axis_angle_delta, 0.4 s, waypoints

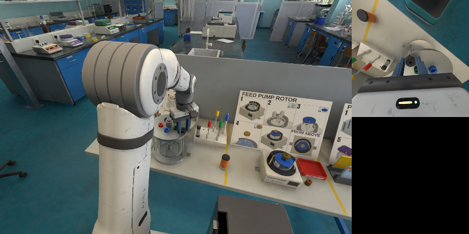R 0 -477 975, 0 -1 -100, 83 56 0, 31. Base. Head -80 37. Camera -61 65 1458, 14 -79 -60, -98 -17 0

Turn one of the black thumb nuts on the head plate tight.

position: -0.1 0.0 0.0; rotation: 0.00 0.00 1.00 52.1
base: 0.0 0.0 0.0
